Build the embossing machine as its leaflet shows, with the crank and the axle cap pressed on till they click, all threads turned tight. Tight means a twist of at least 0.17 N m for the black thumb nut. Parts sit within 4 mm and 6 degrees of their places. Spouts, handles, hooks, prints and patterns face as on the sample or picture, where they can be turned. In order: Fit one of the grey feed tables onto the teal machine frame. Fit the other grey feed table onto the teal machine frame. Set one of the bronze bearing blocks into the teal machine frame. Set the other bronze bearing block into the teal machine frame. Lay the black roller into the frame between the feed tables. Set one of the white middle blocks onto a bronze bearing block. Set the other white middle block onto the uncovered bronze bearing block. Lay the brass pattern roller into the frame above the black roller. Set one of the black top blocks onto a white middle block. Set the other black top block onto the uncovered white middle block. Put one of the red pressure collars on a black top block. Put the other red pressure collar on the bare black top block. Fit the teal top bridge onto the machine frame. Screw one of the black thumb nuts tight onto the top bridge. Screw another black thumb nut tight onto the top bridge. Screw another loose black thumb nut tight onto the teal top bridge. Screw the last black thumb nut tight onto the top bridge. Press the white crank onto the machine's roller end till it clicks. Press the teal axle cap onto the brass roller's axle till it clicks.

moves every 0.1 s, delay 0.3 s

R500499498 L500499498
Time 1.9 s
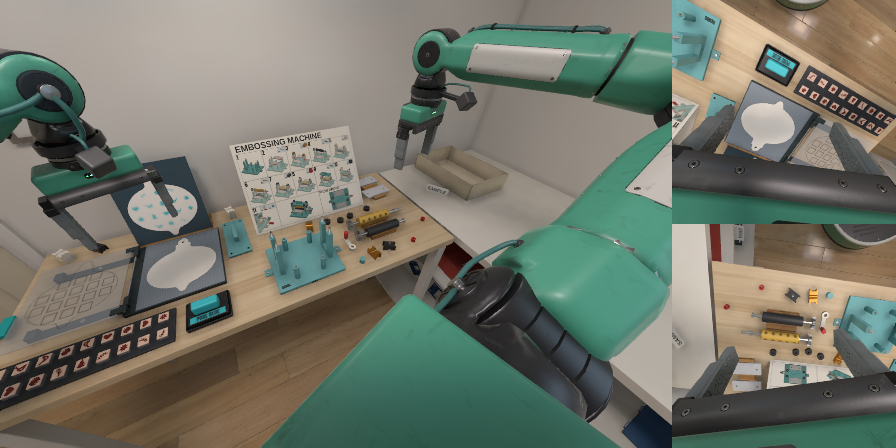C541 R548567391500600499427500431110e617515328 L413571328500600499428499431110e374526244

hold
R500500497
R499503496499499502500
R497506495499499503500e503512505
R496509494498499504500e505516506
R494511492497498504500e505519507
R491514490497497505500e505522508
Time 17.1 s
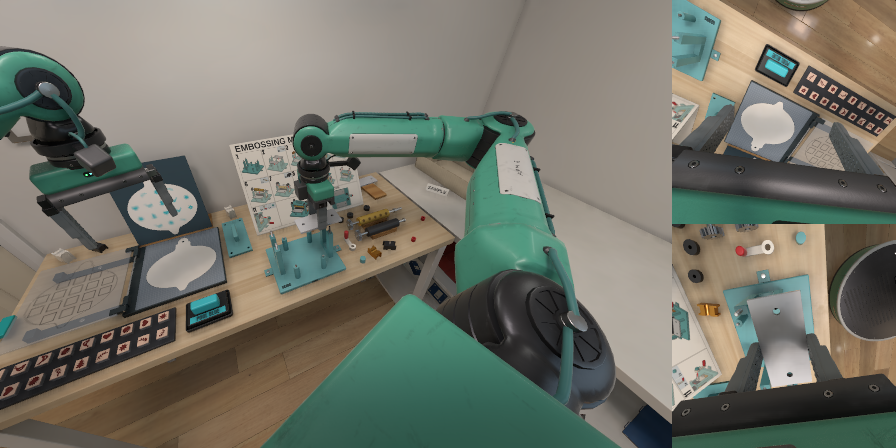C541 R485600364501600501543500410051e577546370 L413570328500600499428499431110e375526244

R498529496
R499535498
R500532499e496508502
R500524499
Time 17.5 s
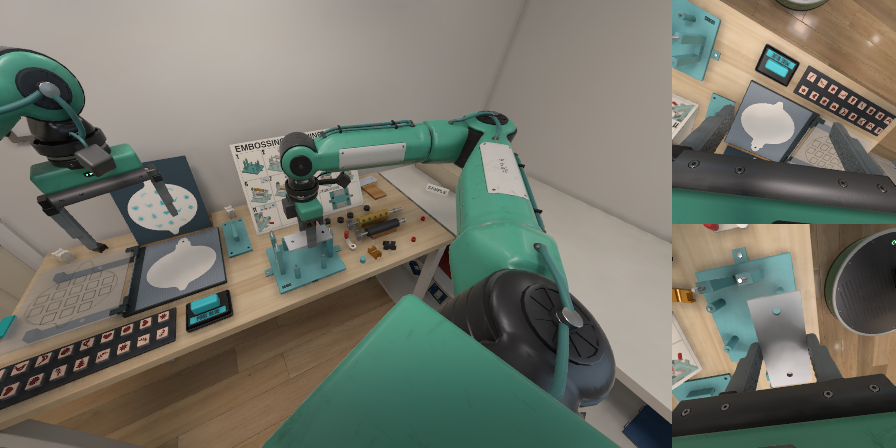C541 R482608359500600500542500409051e574549372 L414570328500600499428499431110e375526244

R500514499
R500507499
R500502499
hold
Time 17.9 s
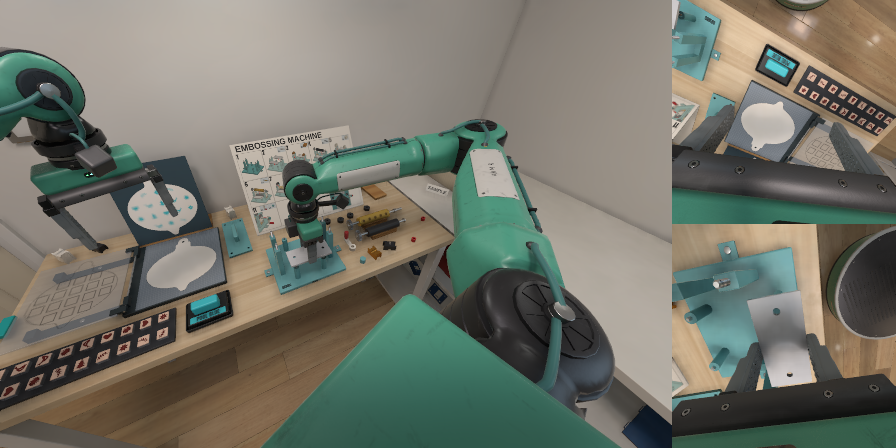C541 R482621359500600500542500409051e573552372 L414571328500600499428499431110e375526244

hold
R501503499
R501507499500500499500
R500507499
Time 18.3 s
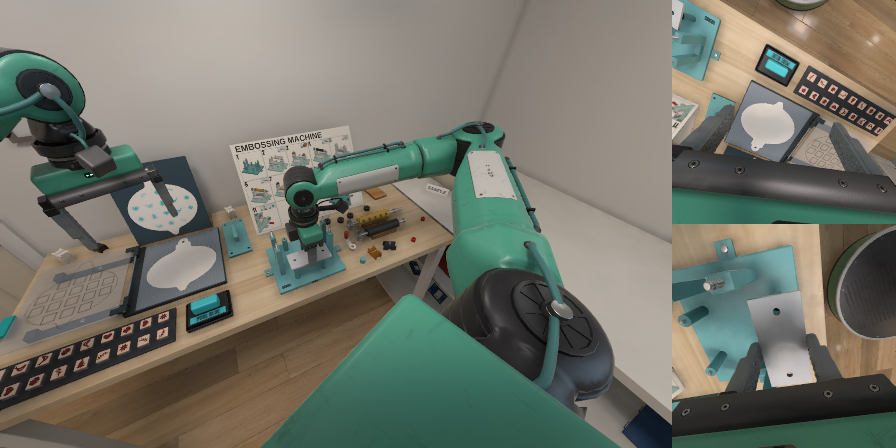C541 R482622359500600500542500409051e573553373 L414571328500600499428499431110e375526244

R499506499
R500505499
R500505499
R500504499
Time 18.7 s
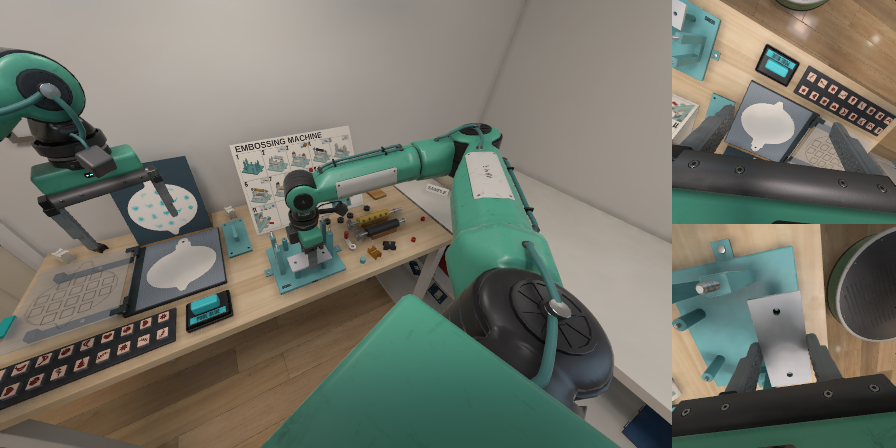C541 R482626359501600500542499409051e572554373 L414571328500600499428499431110e375526244

R500504498
hold
hold
R500500499500500500511 L497501498500498500500
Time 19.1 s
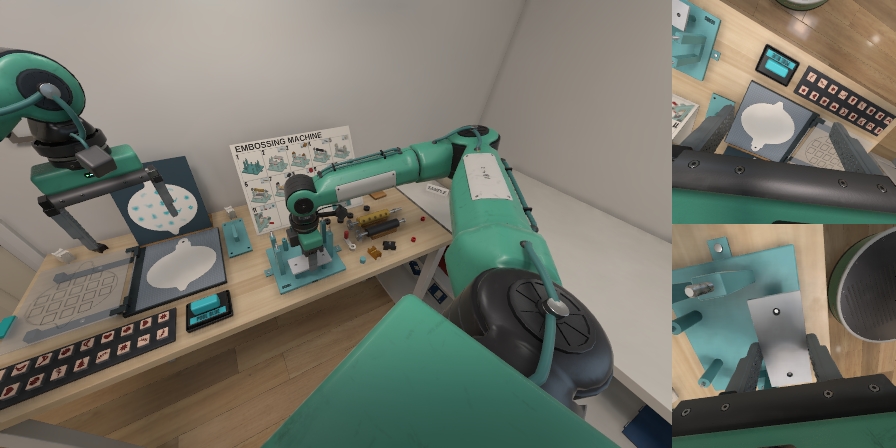C541 R482628359501600500542500409051e572555373 L414570328500600499428499431110e375526244

L493503496500496500460
L487506493500492500460
R500498498 L482508490501487500460
R500492498 L478510488501484500469
R500485499 L475511487500483500500
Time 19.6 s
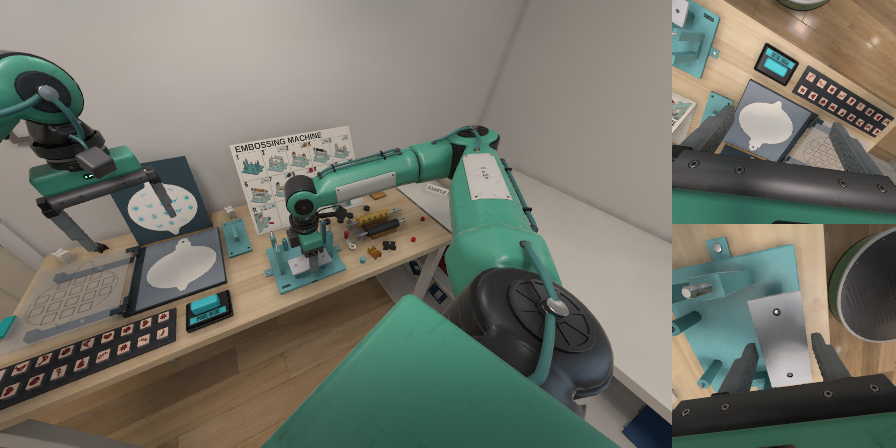C541 R482628359501600500542499409062e572555373 L411572328500600499431499428089e373527242

R502472501 L476512488500483500500
R504462505 L479511489500485500500
R509458512500499500500e513487495 L483508491500488500500
R514461520500498500514e516487493 L487505493500491500500
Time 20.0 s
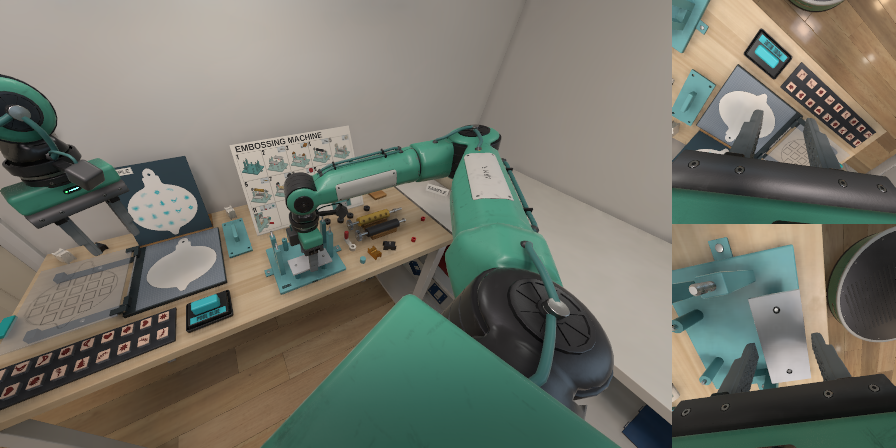C541 R483622360501600500542500409062e573553373 L401577323500600499452500412047e369529236

R520470530500498500500 L493503495500495500500
R524480538500498500500 L496502496500497500500
R528490543500497500500 L498500498
R528498544501497500500
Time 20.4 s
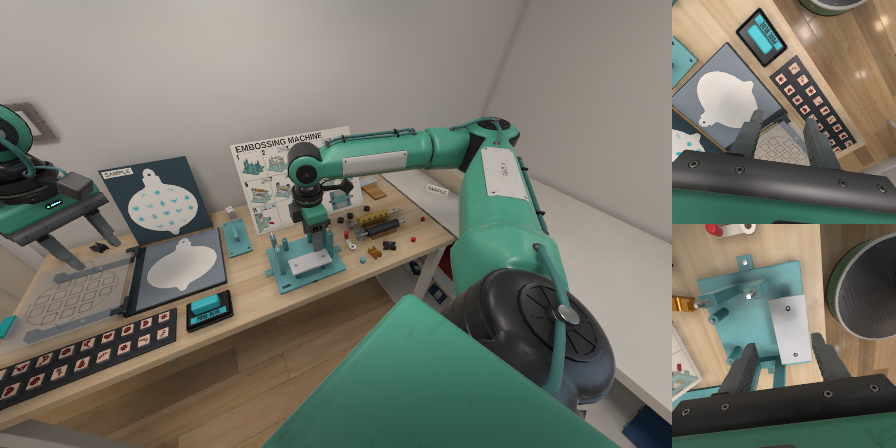C541 R487608366500600500544500410076e581549370 L396580321500600499464500407047e366531232

R526505541501498500500
R522510535501498500500
R515514524
R508516512
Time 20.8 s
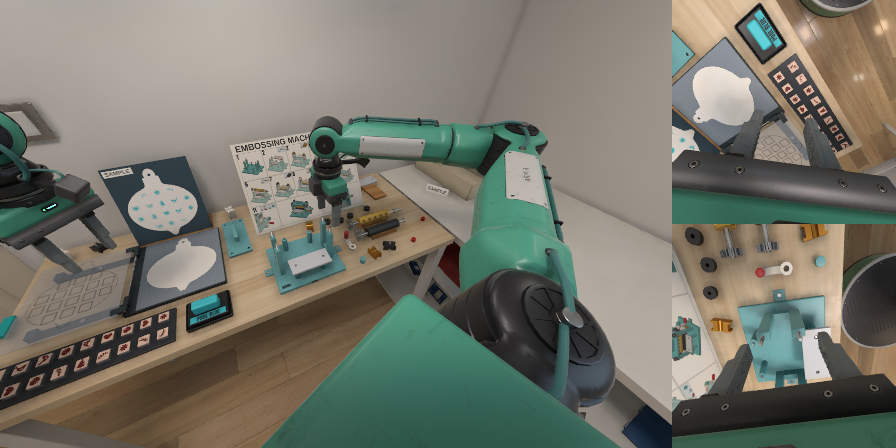C541 R498605385500600499547500412076e590552365 L395580320500600499465499406047e366531231

R503513504
R501508500
R500503498500500500500
hold
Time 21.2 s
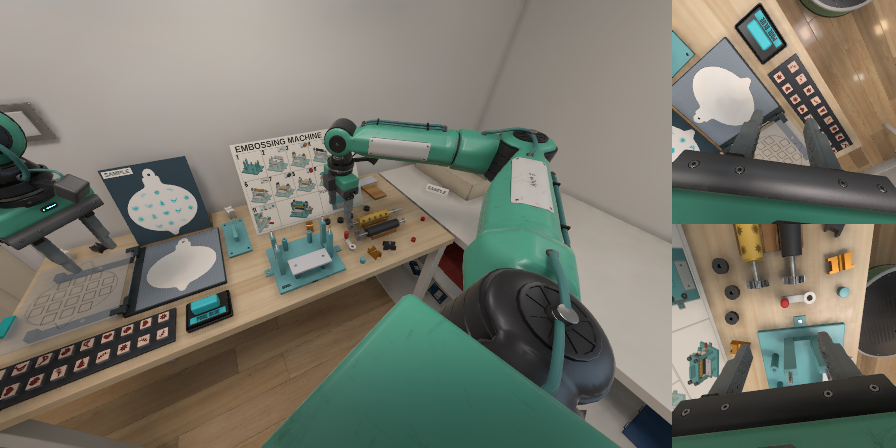C541 R504612394500600500548500413076e592554364 L395580320500600499465499406047e366531231

hold
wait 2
L500499498
R500499499 L500498497
hold
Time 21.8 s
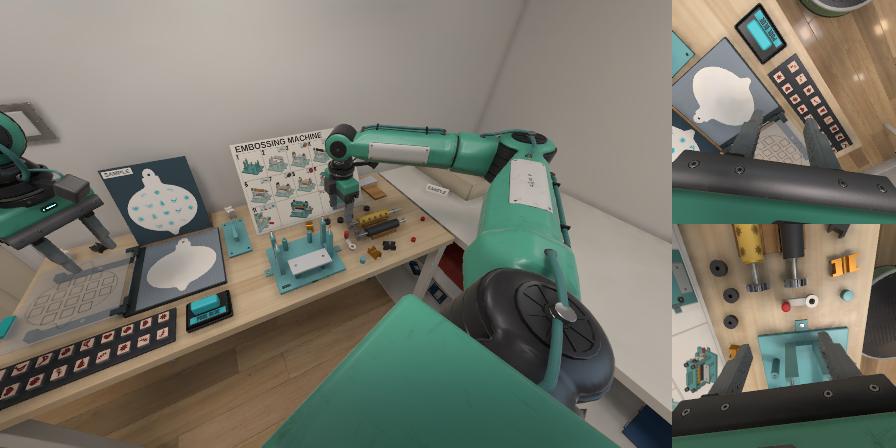C541 R504613394500600500548500413076e592554364 L395580320500600499465499406047e366531231

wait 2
B500497500
B501487500
B502473500
B503460500
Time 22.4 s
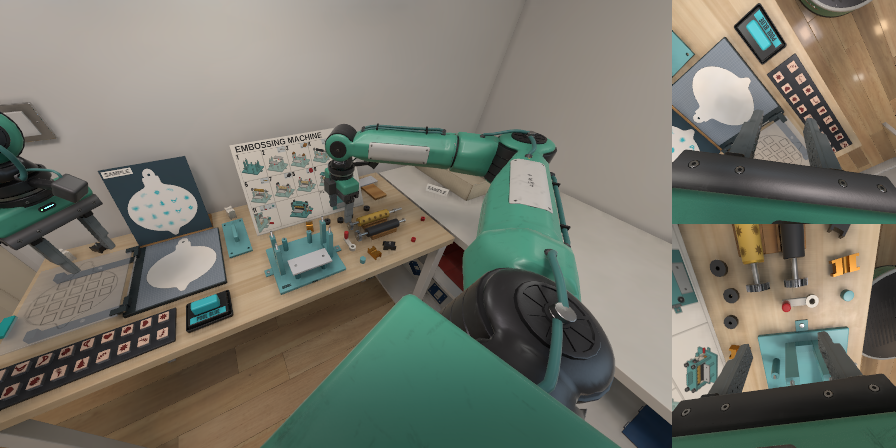C541 R504613394500600500548500413076e593554364 L395580320500600499465500406047e366531231

B504449499
B504442499
B504439500
B505439500
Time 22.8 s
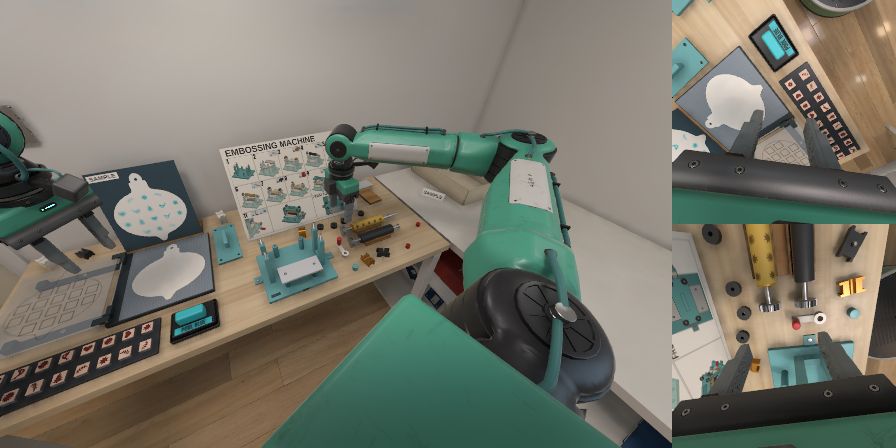C541 R504613394500600500548500413076e590554362 L395580320500600499465500406047e364531229

B505442499
B504449499
B503459500
B502472500
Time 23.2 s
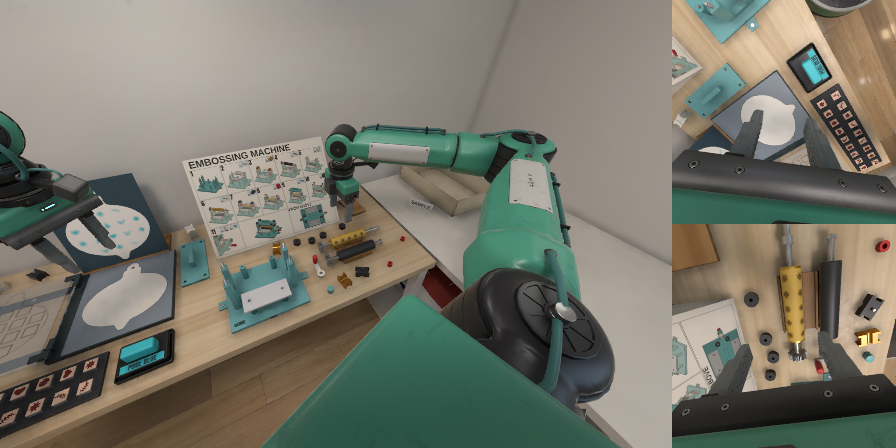C541 R504613394500600500548500413076e592554364 L395580320500600499465499406047e365530231

B501485500
hold
hold
hold
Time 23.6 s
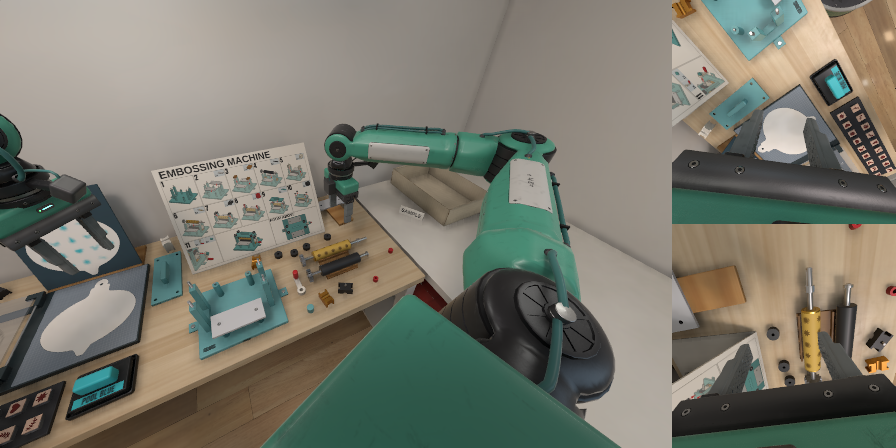C541 R503613393500600500548500413076e591554363 L394580319500600499465499406047e364531230

hold
hold
hold
hold
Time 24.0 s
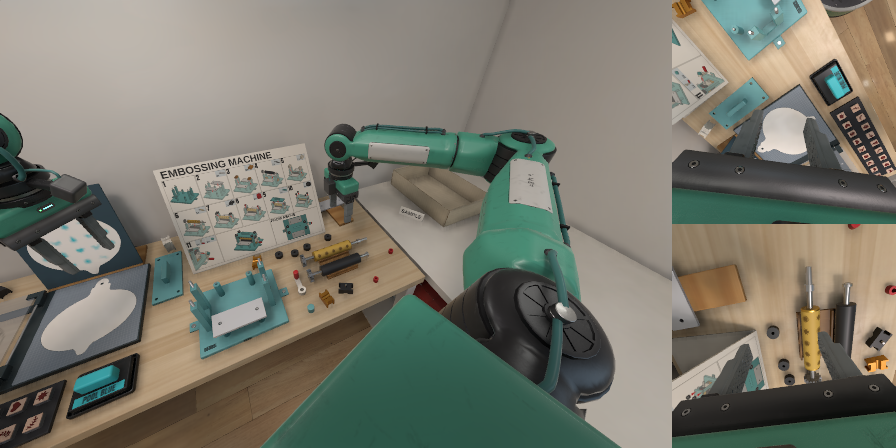C541 R504613394500600500548500413076e592554364 L395580320500600499465499406047e366531231

hold
hold
hold
R500494499
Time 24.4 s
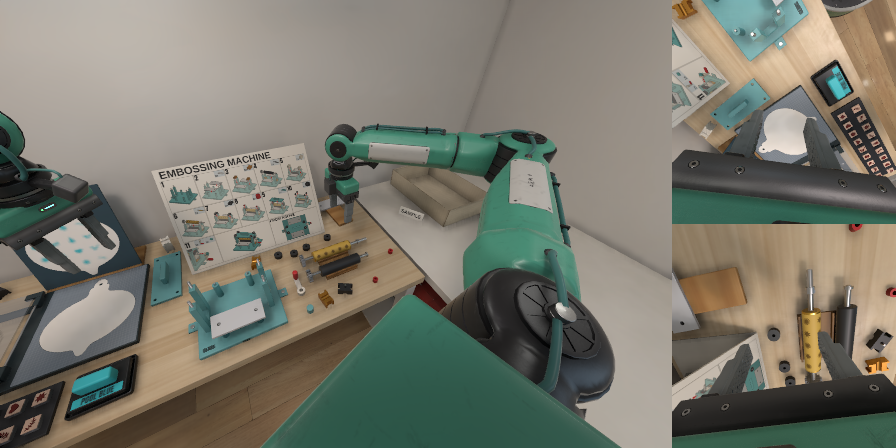C541 R504613394500600500548500413076e592554364 L395580320500600499465499406047e366530231

R500489500
R498486507
R497486517
R494489531
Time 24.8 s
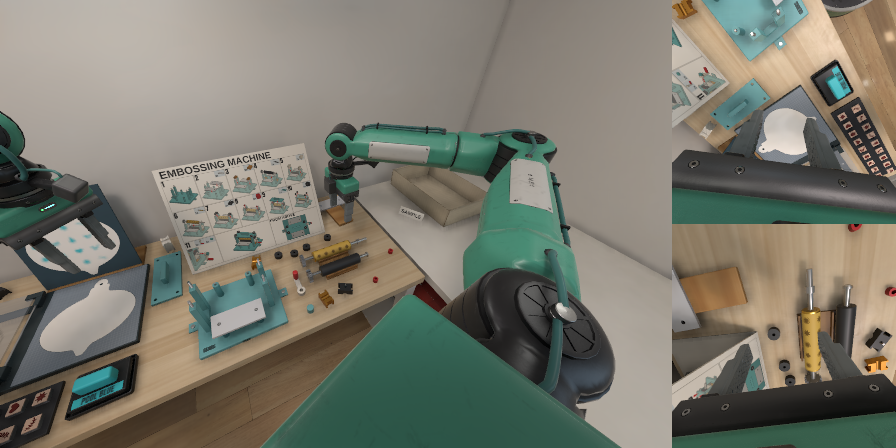C541 R504610394500600500548500413076e592554364 L395580320500600499465499406047e366530231

R492492542
R491497549
R490501551e467494514
R490507551500501499500
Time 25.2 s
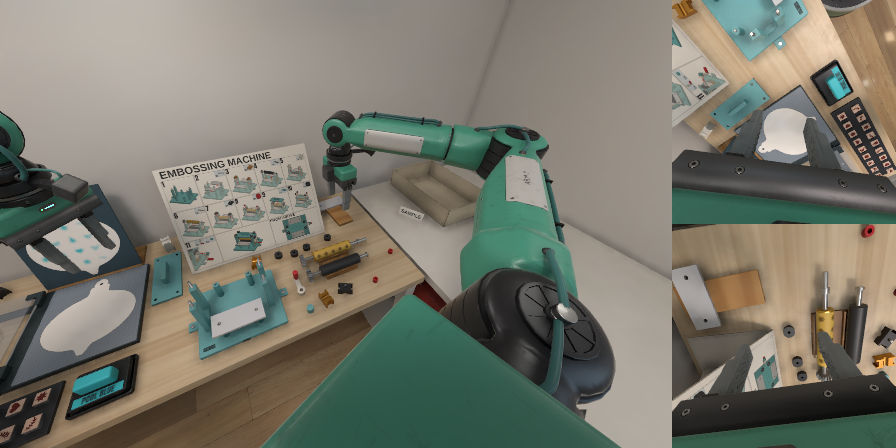C541 R502607406500600499548500413076e586553367 L395580320500600499465500406047e366531231

R491512549
R492523543
R493531536
R495537526
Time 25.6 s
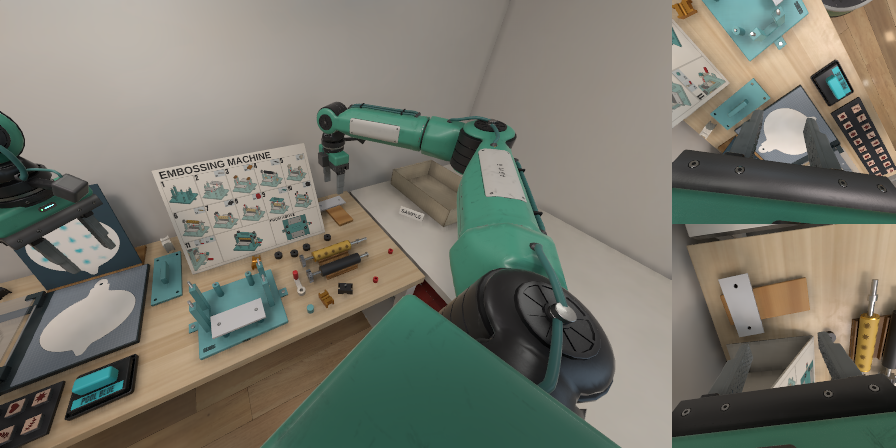C541 R498611430501600498548498412076e572552373 L395580320500600499465500406047e366530231

R497538517
R498533508
R499525502
R500515499e494504501
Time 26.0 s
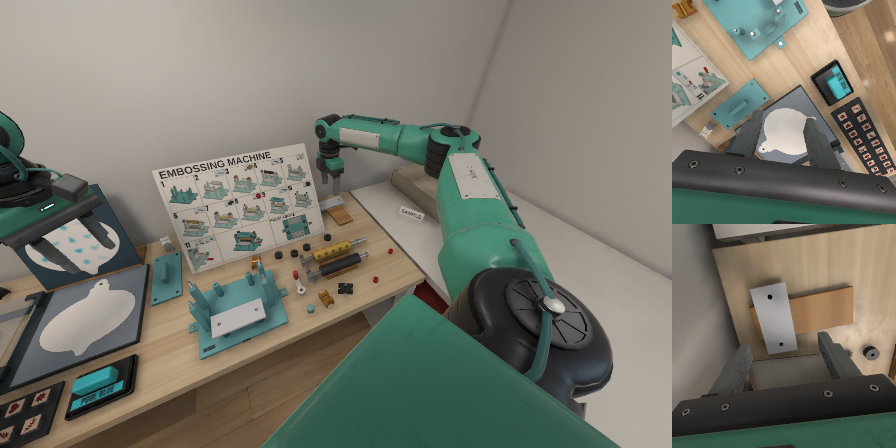C541 R496626441501600499548499412076e562557375 L395580320500600499465499406047e366530231

R500507499
R500501499
R500500498
hold
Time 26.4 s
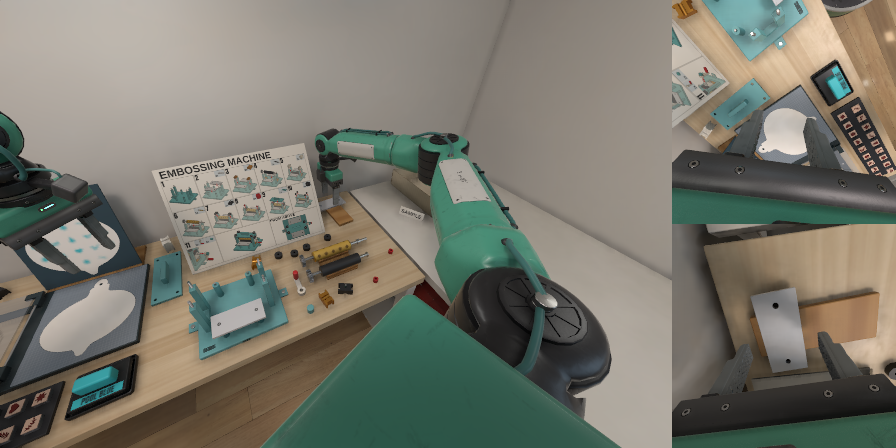C541 R496633441501600500548499412076e560560376 L395580320500600499465500406047e366530231

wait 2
R500503499500500500488
R500508499500499500500
R500511499
R500511499500499501500
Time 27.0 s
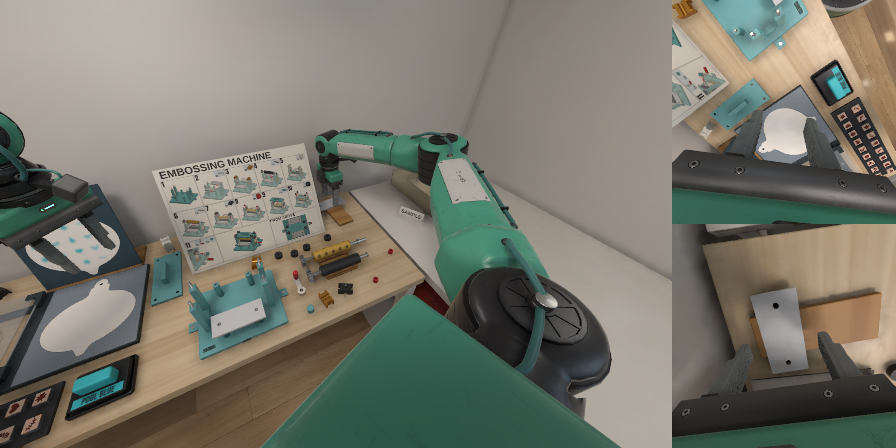C541 R496633441501600500548499412076e560560376 L395580320500600499465499406047e366530231

R500509499
R500505499
hold
hold
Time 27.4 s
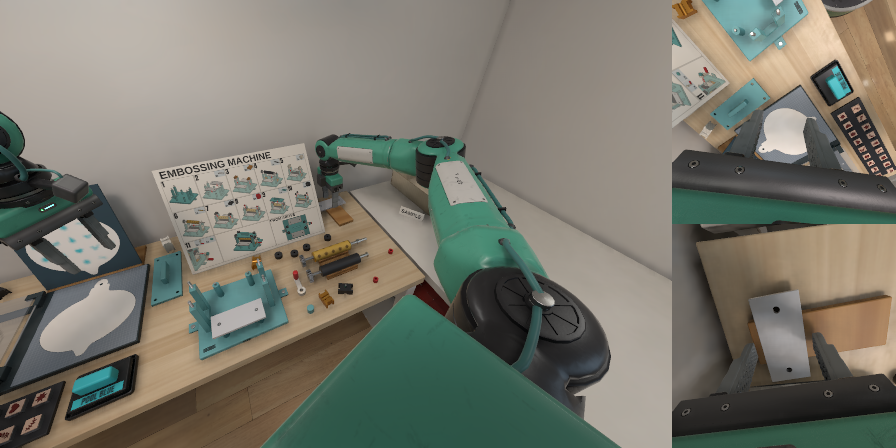C541 R496638441500600499549499413064e559562376 L395580320500600499465499406047e366530231

R500498498501500499460
R500499498501500500460
R500499499500500500460
R500499499500500500490
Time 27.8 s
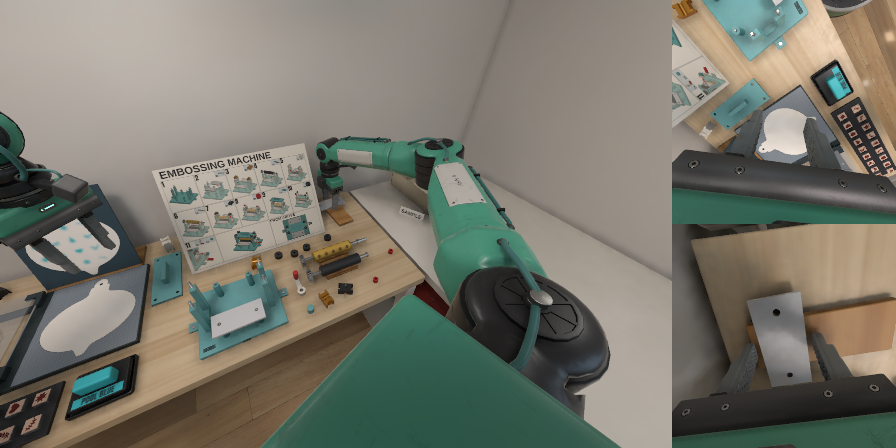C541 R496639441500600499549499413062e559563376 L395580320500600499465499406047e366530231

R500499499500500500490
R500499499500500500490
hold
R500499498
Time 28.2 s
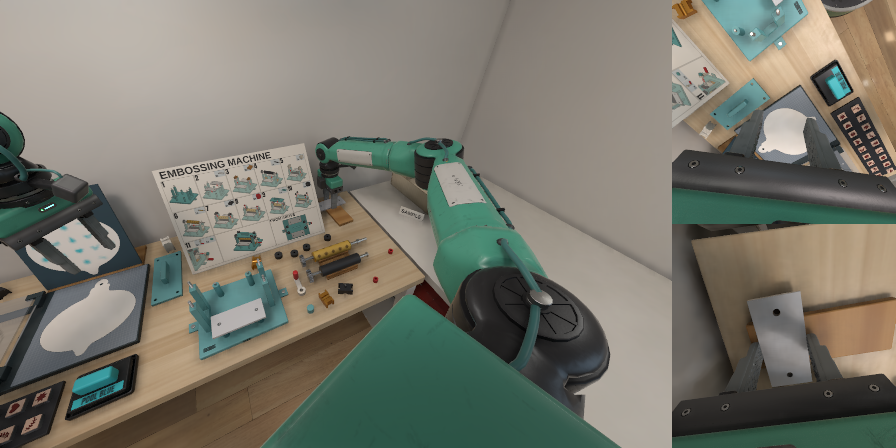C541 R496639441500600500549500413051e559563376 L395580320500600499465499406047e366530231

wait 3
R500493499
R500485499
R500470499
R501458498e501484500 Le501500502
R501449498e502480499
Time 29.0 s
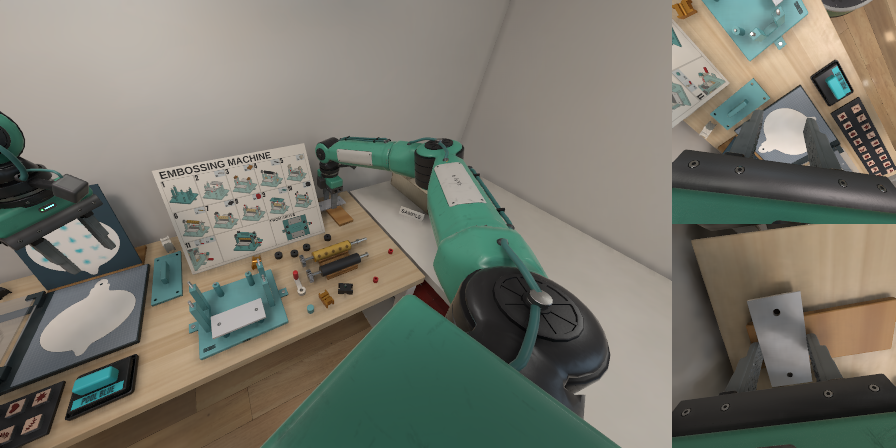C541 R496637441500600499549499413051e559562376 L395580320500600499465499406047e366530231

R501445498e499481500
R500443499e496481500
R500443499e494481500
R500443498e494480499
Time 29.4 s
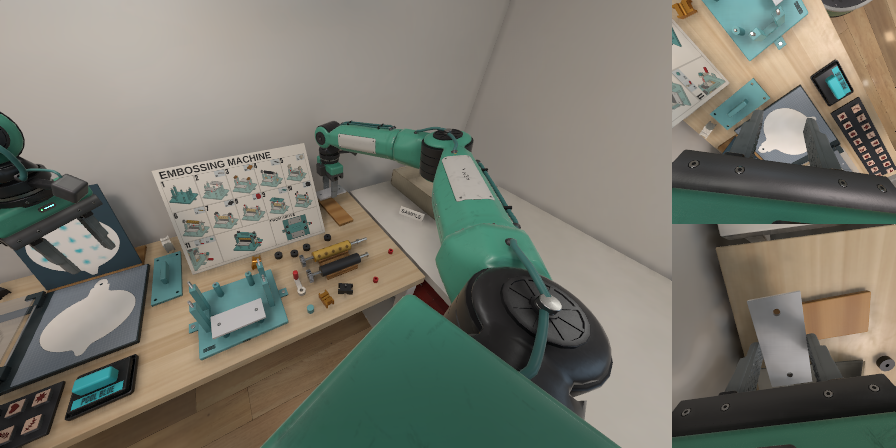C541 R496618441500600500549500413051e562554375 L395580319500600499465499406047e366530231

R501443498
R501443498
R501444498501500499500
R500447499
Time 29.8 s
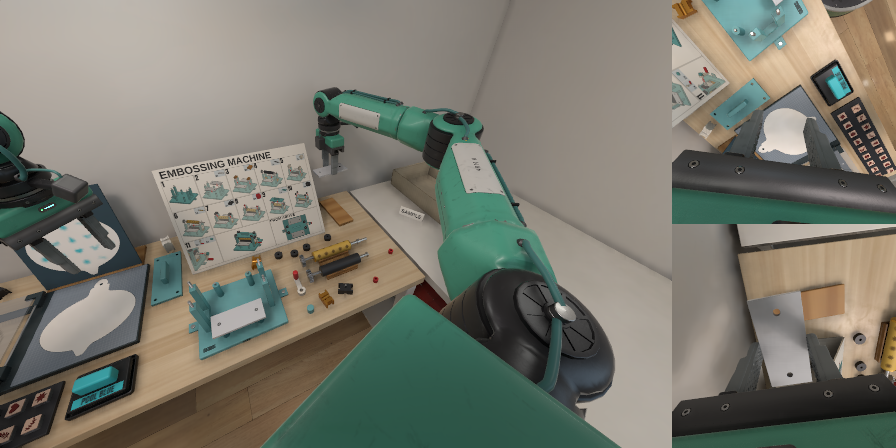C541 R496594441500600499549500413051e561546375 L395580320500600499465499406047e366530231

R499452498e484479498
R498461494e488483498
R495470489e492487498
R488480478e497492499
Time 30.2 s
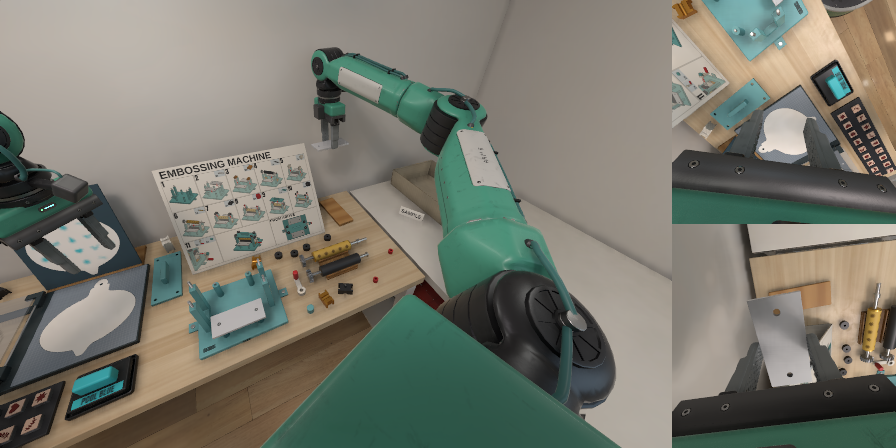C541 R496575442500600500549500413051e557538374 L395580320500600499465499406047e366530231

R480488467500501500500e500496499
R474495458e501500500
R471500454e500501500
R470503452499501500500e498500500
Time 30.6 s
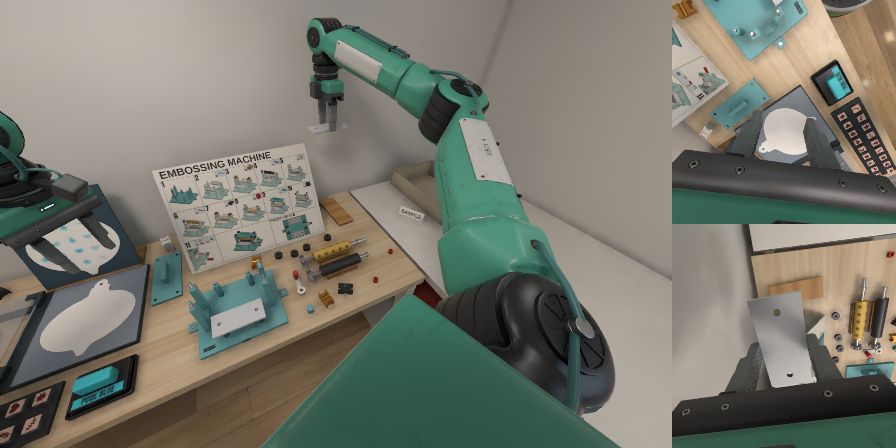C541 R492564435501600500549500413051e557534373 L395580320500600499465499406047e366530231

R470504451
R470505452499501500500
R470507452500501500500
R470508452500502501500e488498501
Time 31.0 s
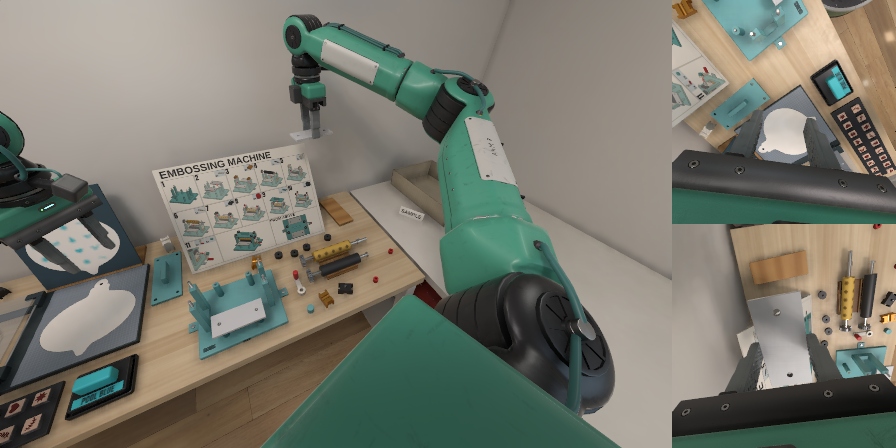C541 R478564414501600500548500412051e558534373 L395580320500600499465499406047e366530231

R470508451
R471509452
R471512453499501500500
R471514454e476498501
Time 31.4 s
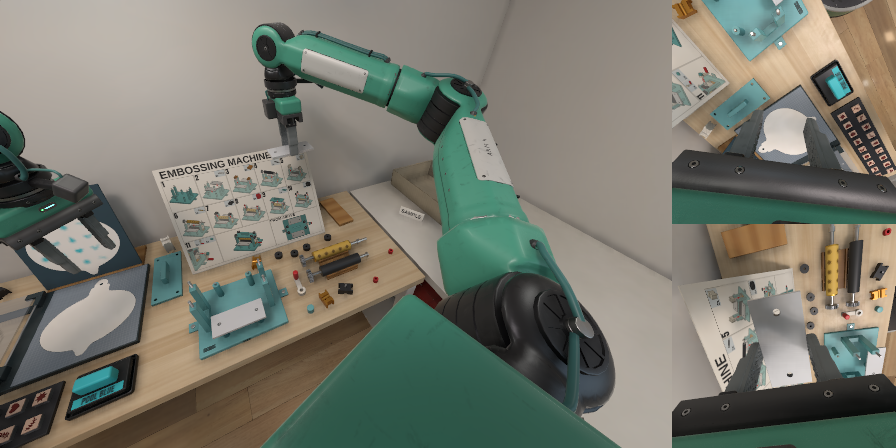C541 R467567397500600500546500411051e554533373 L395580320500600499465499406047e366530231

R471517455
R472519455500501500500
R473523456
R475526459e471504500
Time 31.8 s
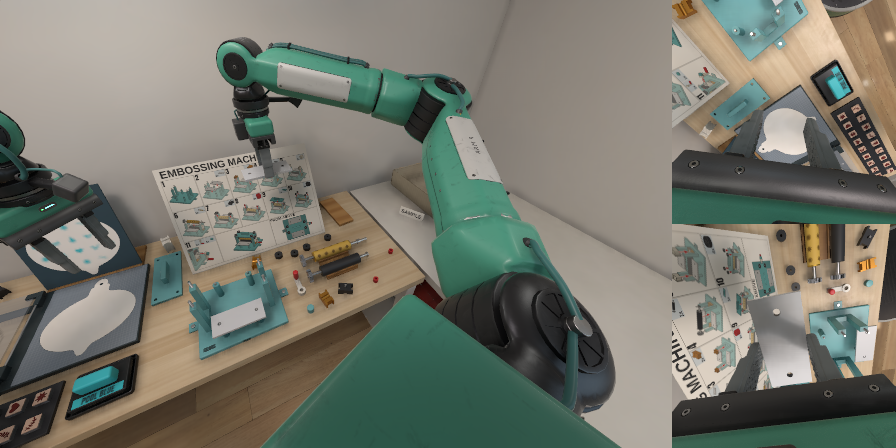C541 R455573378501600500545500411051e545533374 L395580320500600499465499406047e366530231

R476531461499501501500
R478535465
R480540468
R483544473e473516499
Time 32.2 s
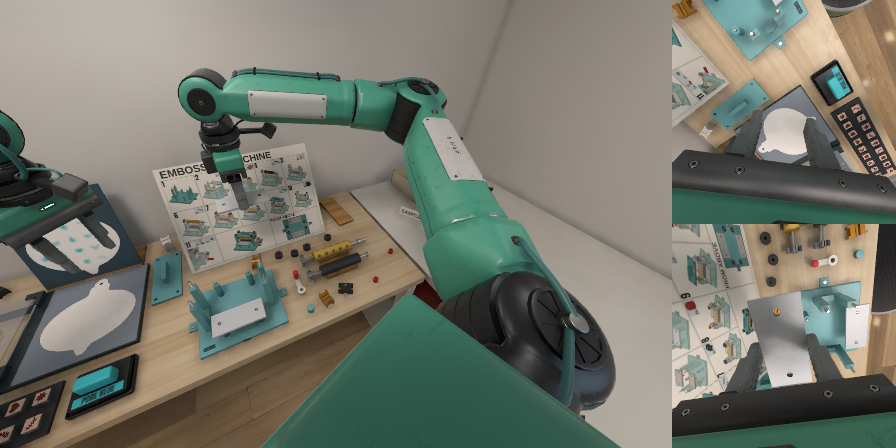C541 R442585359501600500543500410051e534535374 L395580320500600499465500406047e366530231

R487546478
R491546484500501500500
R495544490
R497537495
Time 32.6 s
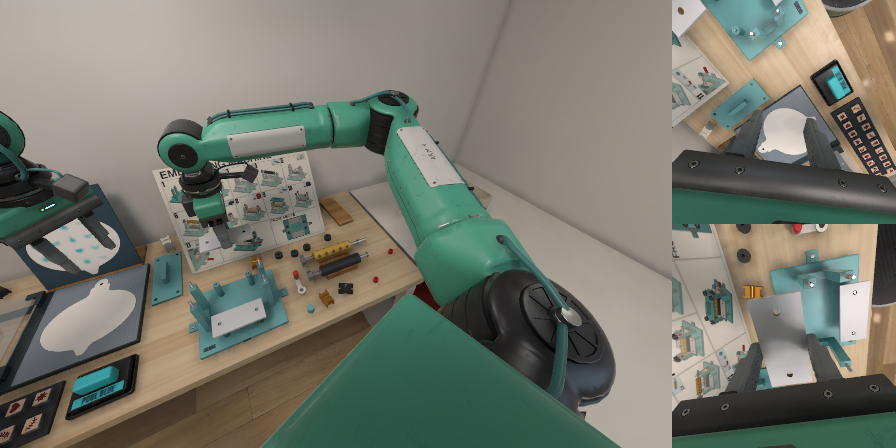C541 R436602348501600500543499410051e524541374 L395580320500600499465499406047e366530231

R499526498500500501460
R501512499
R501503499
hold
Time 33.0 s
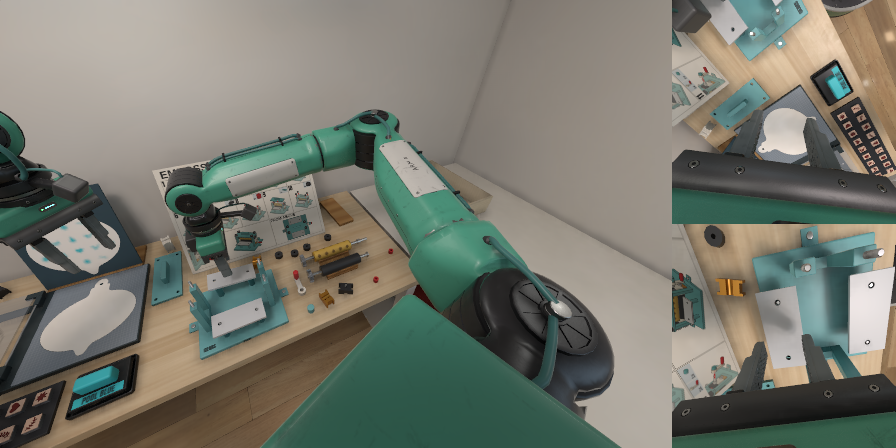C541 R433619345501600500542499409039e520550374 L395580320500600499465500406047e366530231

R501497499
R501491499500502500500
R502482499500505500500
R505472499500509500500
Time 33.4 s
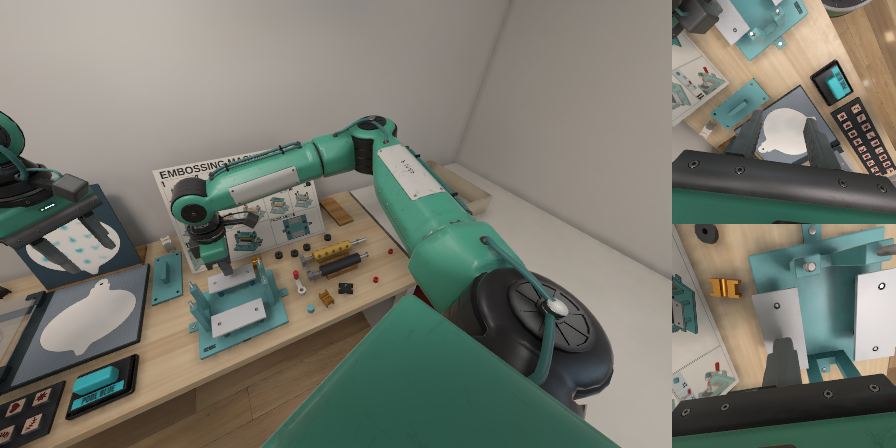C541 R433621345501600500542499409000e520550374 L395580320500600499465500406047e366530231

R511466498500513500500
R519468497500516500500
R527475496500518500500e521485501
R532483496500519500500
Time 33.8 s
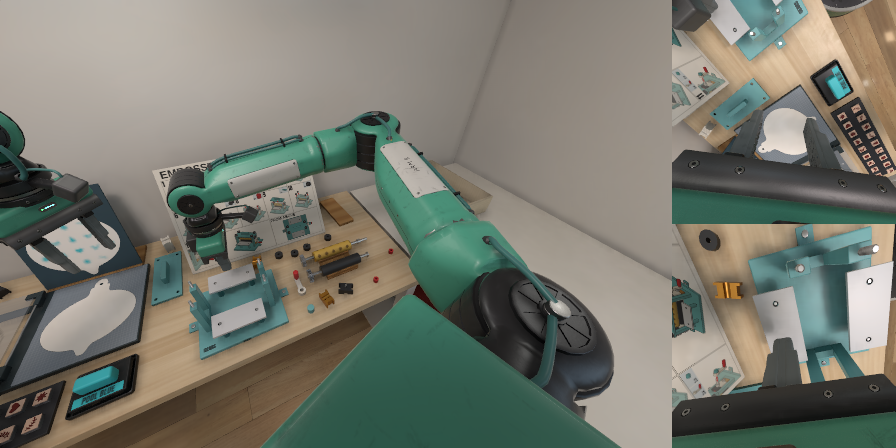C541 R435613345500600500533499406000e523546374 L395580320500600499465500406047e366530231

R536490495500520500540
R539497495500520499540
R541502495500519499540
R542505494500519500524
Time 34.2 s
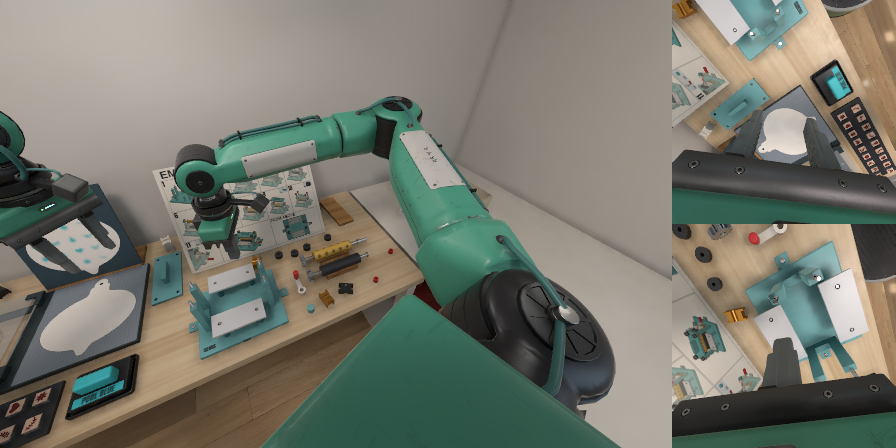C541 R446603344500600500507500400000e535541376 L395580320500600499465500406047e366530231

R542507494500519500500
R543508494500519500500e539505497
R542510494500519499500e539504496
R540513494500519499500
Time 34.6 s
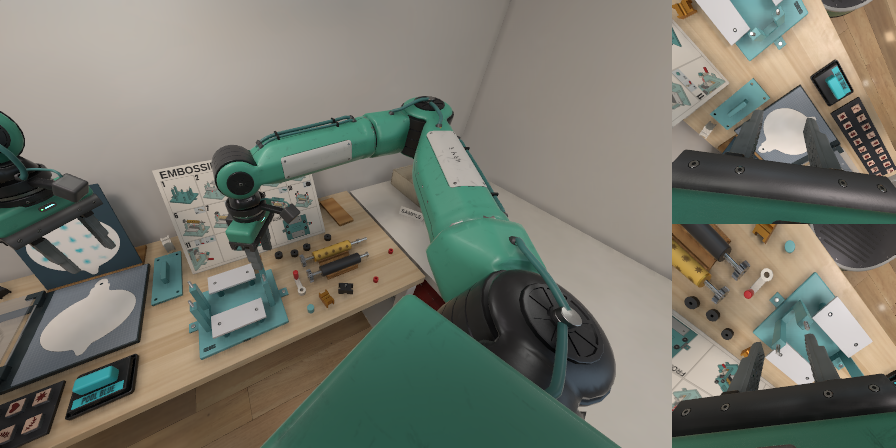C541 R465605341500600500475500403047e551543376 L395580320500600499465500406047e366530231

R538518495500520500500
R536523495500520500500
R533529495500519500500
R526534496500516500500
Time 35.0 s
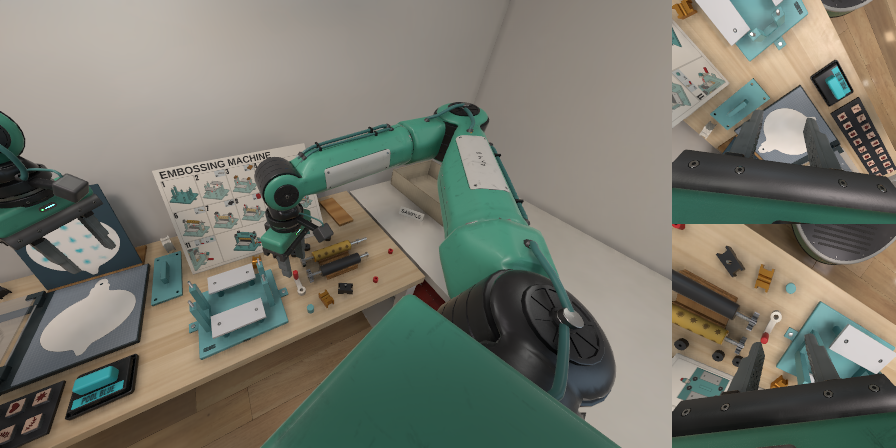C541 R482611340500600500449500414047e568546374 L395580320500600499465500406047e366530231

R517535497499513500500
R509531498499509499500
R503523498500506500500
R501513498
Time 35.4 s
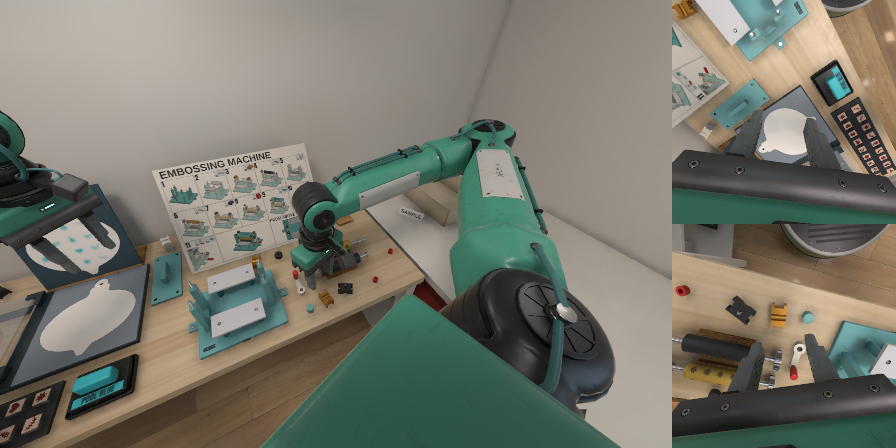C541 R493623338500600500431500428047e579554371 L395580320500600499465500406047e366530231

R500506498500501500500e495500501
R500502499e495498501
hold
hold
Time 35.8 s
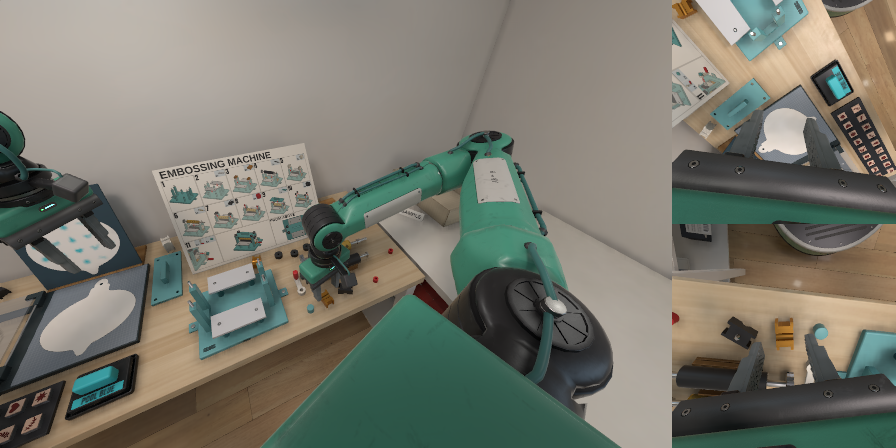C541 R495632338501600499426500433047e579557371 L395580320500600499465499406047e366530231

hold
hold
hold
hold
